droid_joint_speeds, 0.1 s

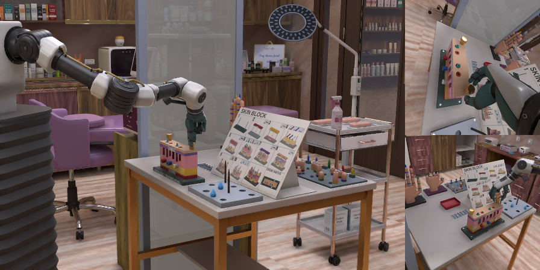R joints 7 62 82 81 -62 -35, 439 -543 160, -1 0 -100, 92 40 -1, 34, tips 15 22 124, 24 72 126, 7 72 125, -10 40 66, -22 39 59. Torso joints 438. Base. Camera -1438 -1453 588, 89 41 -19, 42 -91 0

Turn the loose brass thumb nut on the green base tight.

[1.02, -0.46, -0.98, -0.18, -1.28, -1.62, 0.70, 0.001, 0.024, 0.000, 0.000, -0.029, 0.000, 0.000, -0.024, 0.000, 0.000, 0.000, 0.000, 0.000, 0.000, 0.000, 0.000, 0.000, 0.000, 0.00]
